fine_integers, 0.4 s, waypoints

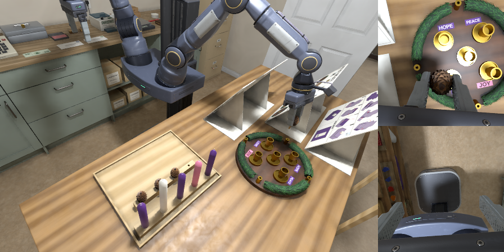R 372 -58 337, 0 0 -100, 0 -100 0, 110. L -29 753 183, 8 27 -96, 97 -25 1, 30. Base. Camera 667 812 643, -55 -46 -69, -70 71 9
37219,-5750,33651,31408,-3,-29,11000,-2879,75289,18252,-23382,-18125,-3368,3047,0,0,0

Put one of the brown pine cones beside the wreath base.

37186,-5754,33647,31412,-3,-16,11000,-8346,76909,12162,-21876,-19689,-3153,0,-7,3,-2
